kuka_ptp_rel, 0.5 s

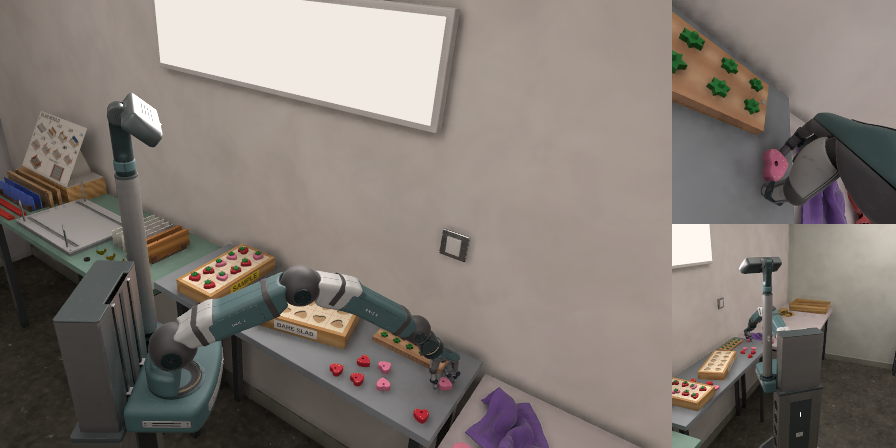R joints -9 57 66 19 -18, 789 115 20, 7 -17 -98, 92 38 0, 28, tips 15 17 124, 16 76 125, 6 44 74. Torso joints 594. Camera 366 -966 1081, 6 89 -46, 100 -4 6

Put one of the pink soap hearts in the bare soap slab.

PTP_REL {A1 0.07, A2 0.13, A3 -0.17, A4 0.15, A5 0.77}
GRIP(7.1)
SET_thumb({thumb_x 0.2, thumb_y 7.9, thumb_z -0.7})
SET_index({index_x 0.1, index_y -7.8, index_z -0.7})
SET_middle({middle_x 0.0, middle_y 0.0, middle_z -3.1})
